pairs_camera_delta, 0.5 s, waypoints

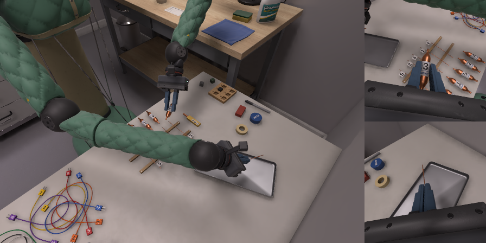R 221 134 703, 76 18 63, 34 72 -60, 0. L -47 -52 776, -12 99 6, -94 -13 31, 18. Camera 717, -2 -63 -78

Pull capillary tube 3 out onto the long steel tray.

R: position x=+30 y=+18 z=+21 rotation rx=+0.2 ry=+2.8 rz=+3.7 grip=-1 | L: position x=+0 y=+0 z=+0 rotation rx=+0.0 ry=+0.0 rz=+0.0 grip=-16
